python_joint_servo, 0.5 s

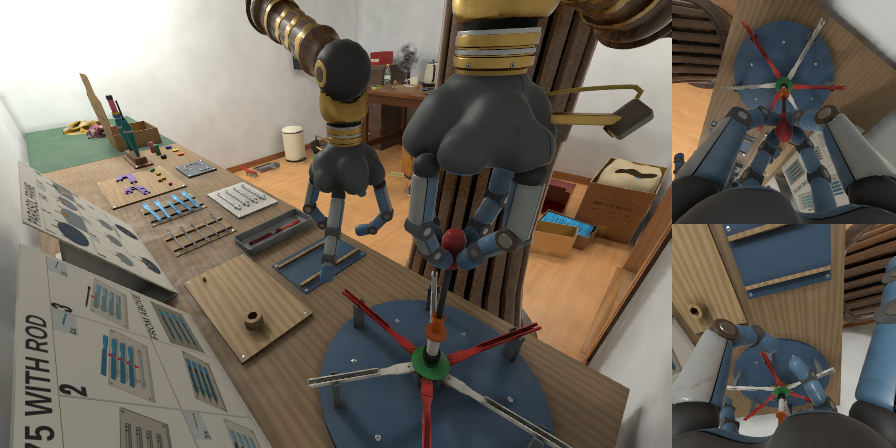R joints 68 50 -126 100 40 -71 -45, 479 -236 158, 0 0 -100, -17 99 0, 27, tips 0 -23 162, 146 0 157, 0 23 163, -146 0 158. L joints -16 21 -16 82 6 -101 -96, 624 -42 274, 0 0 -100, 61 79 0, 19, tips 0 18 178, 18 -4 177, -5 -20 178, -20 4 179. Torso joints 701. Base. Camera 930 -41 484, -76 -37 -53, -41 91 -5
right.servo_j([1.180, 0.866, -2.203, 1.742, 0.706, -1.231, -0.781])
right.gripper.move(0.027)
right.move_thumb(0.000, -0.023, 0.162)
right.move_index(0.146, 0.000, 0.157)
right.move_middle(0.000, 0.023, 0.163)
right.move_ring(-0.146, 0.000, 0.158)
left.servo_j([-0.280, 0.366, -0.275, 1.425, 0.099, -1.771, -1.675])
left.gripper.move(0.019)
left.move_thumb(0.000, 0.018, 0.178)
left.move_index(0.018, -0.004, 0.177)
left.move_middle(-0.005, -0.020, 0.178)
left.move_ring(-0.020, 0.004, 0.179)
torso.move(0.701)
base.move(0.000, 0.000, 0.000)

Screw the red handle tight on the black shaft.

right.move_thumb(0.000, -0.024, 0.163)
right.move_middle(0.000, 0.023, 0.162)
left.servo_j([-0.250, 0.369, -0.315, 1.425, 0.114, -1.771, -1.891])
left.gripper.move(0.004)
left.move_thumb(0.000, 0.004, 0.171)
left.move_index(0.001, 0.005, 0.168)
left.move_middle(0.005, 0.001, 0.166)
left.move_ring(0.002, -0.005, 0.165)
